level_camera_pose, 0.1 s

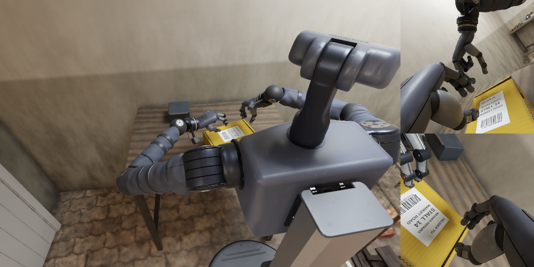R 204 729 867, -1 100 1, -57 -2 82, 31, tips 15 24 124, 23 69 126, 6 70 126, -9 41 66, -21 39 59. L 72 726 808, 59 75 31, -66 67 -34, 27, tips 15 -25 125, 24 -67 126, 6 -68 125, -10 -40 65, -22 -39 59. Base. Camera 873, -3 69 73, 100 4 0
R551682467499600501443498582031t500500500i500500500m500500500r500500500l500500500 L518681452559575531434567466027t500500500i500500500m500500500r500500500l500500500 B500500500

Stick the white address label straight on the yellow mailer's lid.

R556678468499600501443498582030r500499499 L512677449559574531434567466030t500501500i500499500m500498500
